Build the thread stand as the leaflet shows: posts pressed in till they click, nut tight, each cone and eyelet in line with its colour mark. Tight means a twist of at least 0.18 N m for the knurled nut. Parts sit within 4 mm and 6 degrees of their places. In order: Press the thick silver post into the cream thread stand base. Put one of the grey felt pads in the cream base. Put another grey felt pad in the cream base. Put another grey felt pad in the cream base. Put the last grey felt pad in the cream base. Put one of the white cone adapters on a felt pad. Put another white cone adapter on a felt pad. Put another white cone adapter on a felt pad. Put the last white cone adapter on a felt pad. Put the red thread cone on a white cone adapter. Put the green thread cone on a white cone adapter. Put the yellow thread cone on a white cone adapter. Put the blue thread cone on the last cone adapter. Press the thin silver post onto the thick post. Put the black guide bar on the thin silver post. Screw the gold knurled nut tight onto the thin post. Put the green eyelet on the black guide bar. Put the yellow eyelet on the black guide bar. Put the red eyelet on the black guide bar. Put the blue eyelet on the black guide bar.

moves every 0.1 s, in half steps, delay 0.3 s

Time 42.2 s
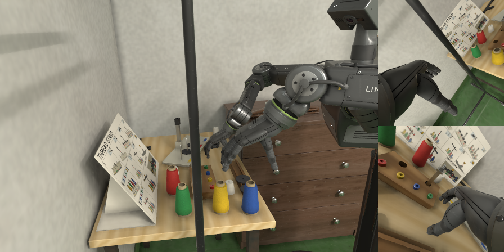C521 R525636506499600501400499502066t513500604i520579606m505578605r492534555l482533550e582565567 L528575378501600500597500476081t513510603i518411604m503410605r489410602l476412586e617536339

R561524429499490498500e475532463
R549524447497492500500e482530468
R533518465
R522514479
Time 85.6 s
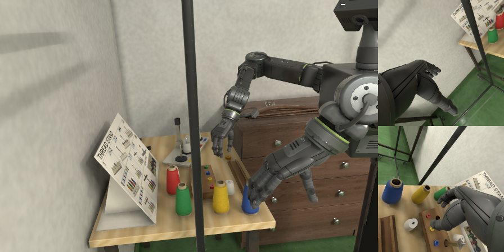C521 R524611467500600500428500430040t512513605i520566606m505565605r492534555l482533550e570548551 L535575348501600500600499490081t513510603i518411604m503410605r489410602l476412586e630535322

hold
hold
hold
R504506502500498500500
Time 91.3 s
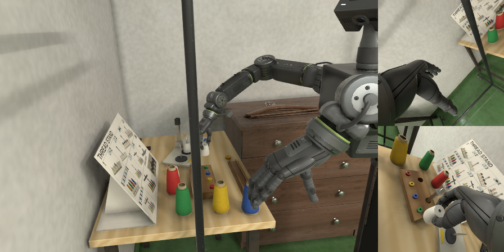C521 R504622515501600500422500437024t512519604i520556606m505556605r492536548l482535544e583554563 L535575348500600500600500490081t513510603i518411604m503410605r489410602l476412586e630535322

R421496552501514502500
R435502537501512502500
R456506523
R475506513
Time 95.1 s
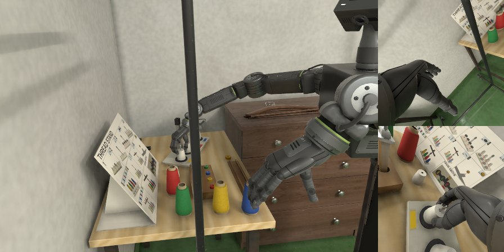C521 R481639533498600495414496450034t512515605i520562606m505562606r492535549l482535544e570571551 L535575348500600500600500490081t513510603i518411604m503410605r489410602l476412586e630535322

R510462456503500500500r500500502
R507464435r500500502l500500501
R498476412504500499500r500501503l501499502e474460477
R489488398505500496500l501499502
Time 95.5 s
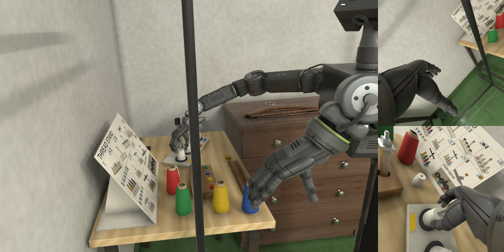C521 R482635531498600495414496450041t512513605i520566605m505566606r492533552l482534547e571567553 L535575348501600500600500490081t513510603i518411604m503410605r489410602l476412586e630535322

R476502395505500496500
R470514403504500499500
R470520422503500500500
R473522442503500500500
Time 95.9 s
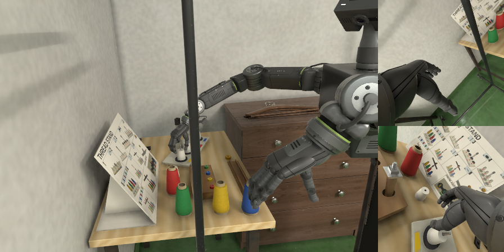C521 R481631516499600498413498450041t512513605i520566605m505566606r492534555l482533549e566561548 L536575348500600500600500490081t513510603i518411604m503411605r489410602l476412586e630535322

R482518463
R489514478
hold
hold
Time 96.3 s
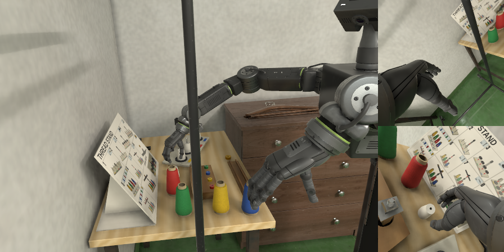C521 R475635502500600500413500450041t512513605i520566605m505566606r492534555l482533550e559564538 L535575348501600500600500490081t513510603i518411604m503411605r489410602l476412586e630535322

hold
hold
hold
hold
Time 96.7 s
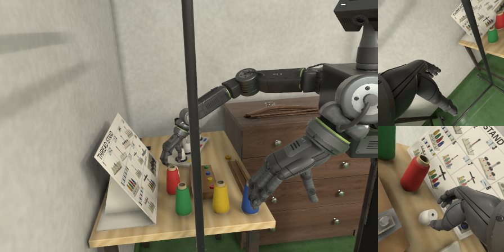C521 R474636501500600500413500450041t512513605i520566605m505566606r492534555l482533550e558564537 L535575348500600500600500490081t513510603i518411604m503410605r489410602l476412586e630535322

hold
R504514502
R504530502
R504540502e494524487
R503540500
R503528500
hold
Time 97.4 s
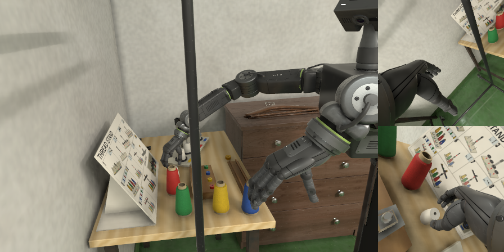C521 R474640501500600500413500450041t512513605i520566605m505566606r492534555l482533550e558567536 L535575348500600500600500490081t513510603i518411604m503410605r489410602l476412586e630535322

hold
hold
Rt500503500i500497500m500497500
Rt500505500i500495500m500494500
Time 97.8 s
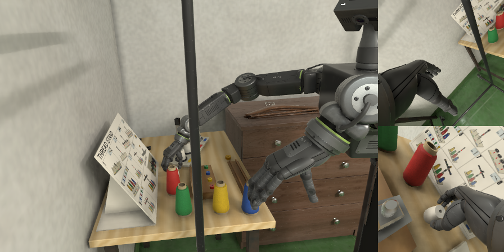C521 R474644501500600500413500450041t512513605i520566605m505566606r492534555l482533550e558569535 L535575348500600500600500490081t513510603i518411604m503410605r489410602l476412586e630535322

Rt500505500i500495500
Rt500505500i500494500m500494500
R503498500t500505500i500495500m500494500
Rt500505500i500494500m500494500
Rt500500499i499494500m500499500
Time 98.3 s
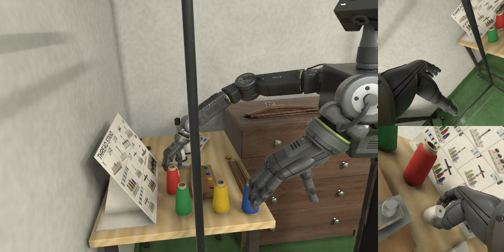C521 R474644501500600500413500450030t512517605i520560605m505559606r492534555l482533550e558569535 L535575348500600500600500490081t513510603i518411604m503410605r489410602l476412586e630535322

Rt501505499i499498500m500498499
R503492503t501510498i499497499m500496498r500500498l500500498
R504482505500502500500t501509499i500499499m500497499
R507464512500506500500i500497499r500500497l500500498
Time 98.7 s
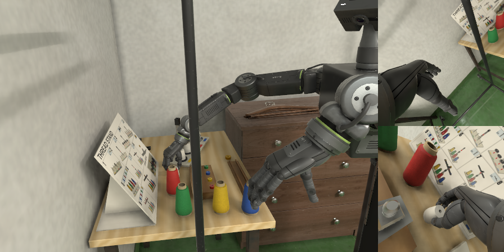C521 R474644501500600500413500450027t512517605i520556606m505557606r492534555l482533550e558569535 L535575348500600500600500490081t513510603i518411604m503410605r489410602l476412586e630535322

R513450523500510500500m500497499l500500498
R520432540500516500500i499496499m500496499r500500498
R531422560500524500500i499495499r500500498l500500498
R539418579500530500500t500508498m500495498r499500498l500501498e547432565
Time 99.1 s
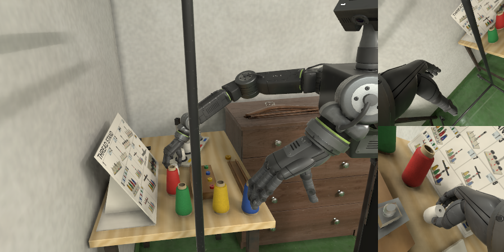C521 R475639503500600500412500453025t513519605i521558606m505557606r492534553l482533547e559565537 L535575348501600500600499490081t513510603i518411604m503410605r489410602l476412586e630535322

R544420595499534498500t500509498r499500498e562448573
R546422607499536498500r500501498e567462572
R545426613499536498500l500501499
R544428614500536500500
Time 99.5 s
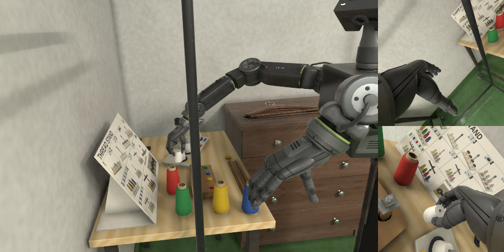C521 R481626515500600500406500467025t512519605i520557606m505556606r491534550l482534545e566553548 L535575348501600500600500490081t513510603i518411604m503410605r489410602l476412586e630535322

R541430616500538500500e571486556
R536430617502538499500r499501499
R532432621500538497500
R527440622500538497500
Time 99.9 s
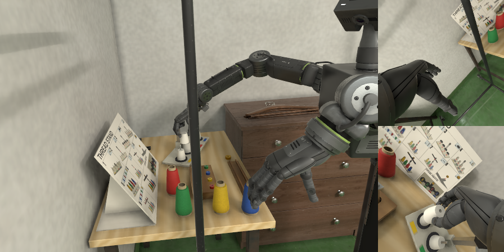C521 R488614534499600500401499488025t512519605i520557606m505556605r492535549l482535544e579548559 L535575348500600500600500490081t513510603i518411604m503410605r489410602l476412586e630535322

R523454620500538500500
R520482613500536500500
R516512598502534499500e513504507
R510544579502530499500
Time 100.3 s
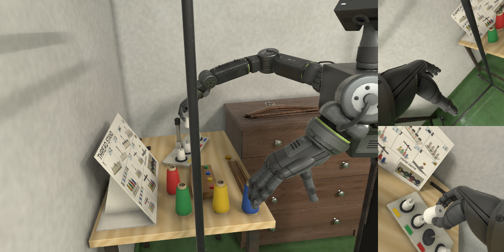C521 R492604554500600500401500511025t512519605i520557606m505556605r491535548l482535544e589547565 L536575348500600500600500490081t513510603i518411604m503411605r489410602l476412586e630535322

R506566557502526499500
R504574533500518500500
R503570516501512502500e489536499
R504552507e492528499
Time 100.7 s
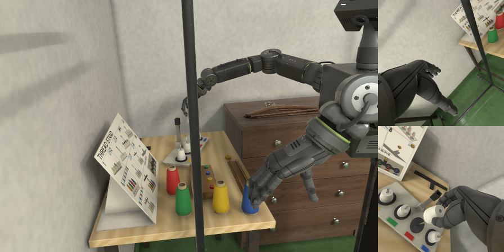C521 R494609569500600500404501529025t512519605i520557606m505556605r491535548l482535544e590549566 L535575348500600500600500490081t513510603i518411604m503410605r489410602l476412586e630535322

R503534503t502509499m500496499
R503518500500502500500
hold
hold
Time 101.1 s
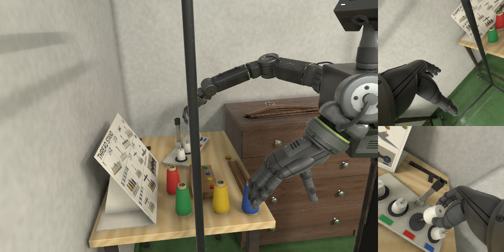C521 R494620571500600500406500534025t512519605i520557606m505556606r491535548l482535544e589554566 L535575348500600500600500490081t513510603i518411604m503410605r489410602l476412586e630535322

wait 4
R503498500
R504500502503500500500
hold
R503502500
R502508499
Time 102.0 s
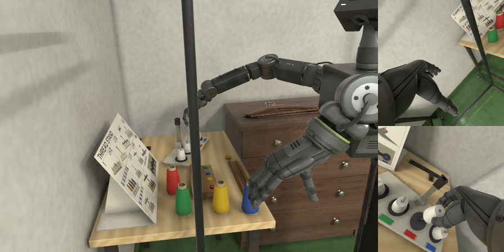C521 R494620571500600500406500534025t513519605i520557606m505556606r491535548l482535544e588554566 L535575348500600500600500490081t513510603i518411604m503411605r489410602l476412586e630535322

R502516499
R503534500
R503554500t500509498
R501570502
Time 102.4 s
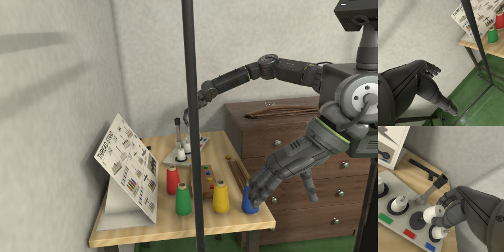C521 R494622571500600501406500534025t513519605i520557606m505556606r491535548l482535544e588555566 L535575348500600500600500490081t513510603i518411604m503410605r489410602l476412586e630535322

R501576502
R502566499
R503548500
R503526500
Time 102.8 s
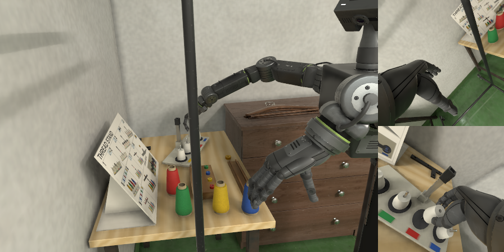C521 R495631571500600501406500534025t512519605i520557606m505556606r491535548l482535544e585559564 L535575348500600500600500490081t513510603i518411604m503410605r489410602l476412586e630535322

hold
R502502499
hold
hold
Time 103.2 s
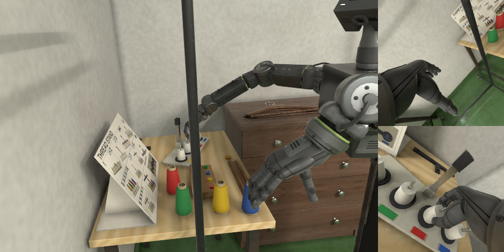C521 R495639571500600501406500534025t512519605i520557606m505556606r491535548l482535544e584562564 L535575348500600500600500490081t513510603i518411604m503411605r489410602l476412586e630535322

Rt500504499i500498499m500498499
Rt501500500i500500501m500499500
Rt500499500i500501500m500501500
Rt500499500i500502500m500502500
Rt500498500i500502500m500503500
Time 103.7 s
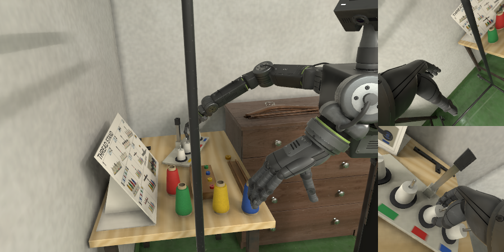C521 R494639571500600501406500534026t512519605i520557605m505556606r491535548l482535544e584562563 L535575348500600500600500490081t513510603i518411604m503410605r489410602l476412586e630535322

Rt500497500i500503500m500503500
R503492500t500493500i500508500m500509500r500499502l500500501
R503482500t500490499i500512499m500512499r500498503l500500502
R503462500r501498503l500498504
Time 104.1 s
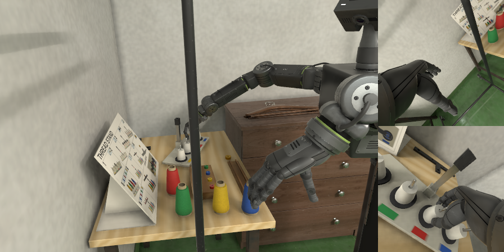C521 R494639571500600501406500534030t512517605i521560606m505559606r491535548l482535544e584562563 L535575348500600500600500490081t513510603i518411604m503410605r489410602l476412586e630535322

R502442499500498500500t500496500i499505500r501498503l500499503e511472507 Le497500500
R502416499m500502500r500500502e518460509
R502394499500496500500r500500502l500500501
R501378494500496500500r500501503l501499502
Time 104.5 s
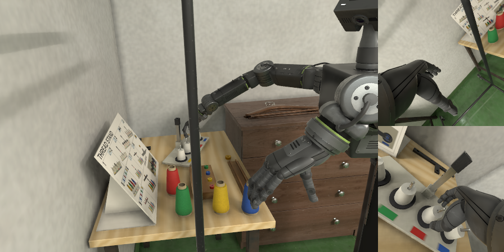C521 R494634571500600501406500534051t512507604i520571605m505571605r492533552l482533547e585560564 L535575348501600500600500490081t513510603i518411604m503410605r489410602l476412586e630535322

R500372487500494500500r500500502l500500501
R497378471499494498500l500500501
R493392454499494498500r500500501l500500501
R487418428e487464487
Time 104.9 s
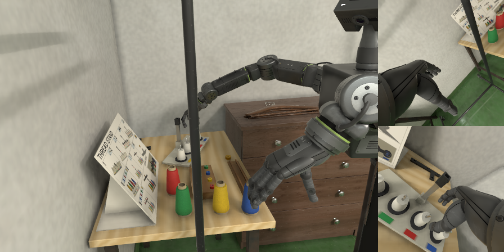C521 R494618571500600501405499532051t512507605i520571606m505571605r492533554l482533549e590553566 L535575348500600500600500490081t513510603i518411604m503410605r489410602l476412586e630535322

R484444407500494500500e474464480
R479474388
R477496377500494500500
R476514370
